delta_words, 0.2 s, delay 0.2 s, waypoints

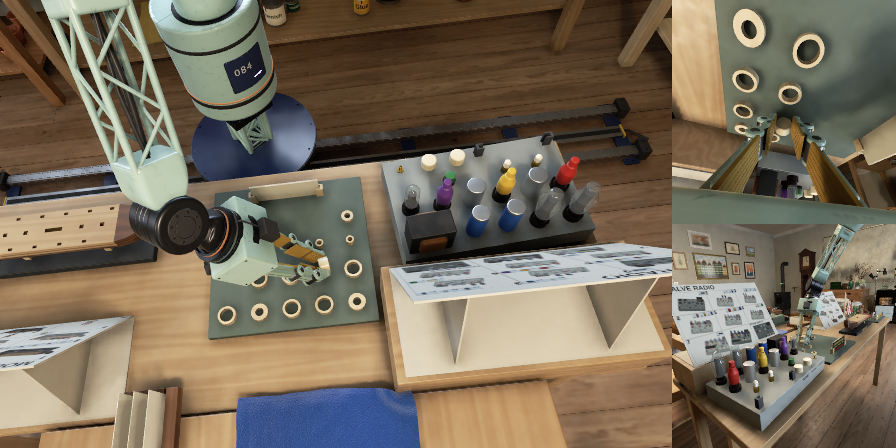R -106 835 356, 52 85 14, -27 1 96, 31. Base. Camera 880, -7 88 47, 100 8 0

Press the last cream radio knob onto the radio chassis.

R right 0 tipleft 1 close 31 B500501500
